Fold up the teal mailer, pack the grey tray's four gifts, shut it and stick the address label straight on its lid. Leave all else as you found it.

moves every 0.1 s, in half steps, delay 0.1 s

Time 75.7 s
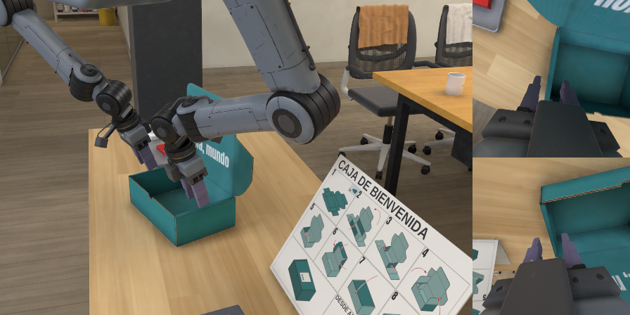C525 R481650516525595517443500582040e529568448 L444651566531593521557500418040e358548583

R518416480 L482414520
R529408466 L468410536
R542418453 L457420545
R551426445 L451426553
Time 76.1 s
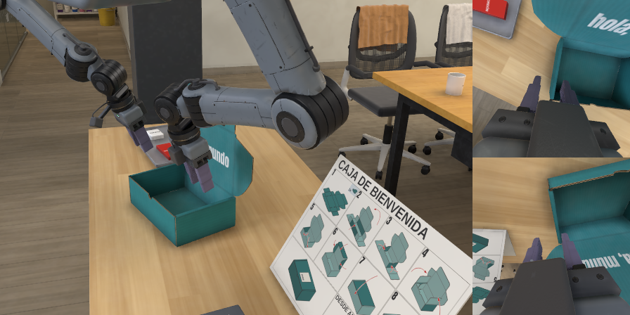C525 R485636511524596517443500582040e531566437 L440637570531593521557500418040e353537589

R551436445 L450436556
R530462465 L469464533
R512488488 L490490511
L500500500
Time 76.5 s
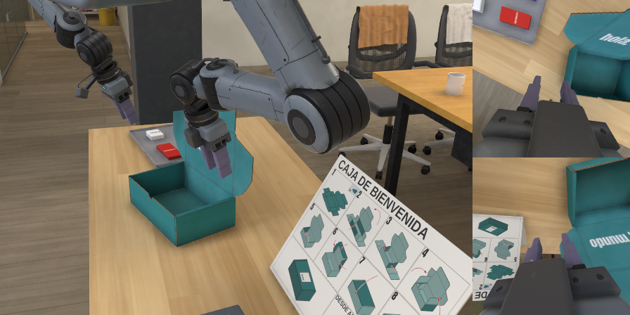C525 R494623501524596517443500582040e534559420 L430623580531593521557499418040e349515598

hold
R500500500 B501500500
B509496496
B522490490
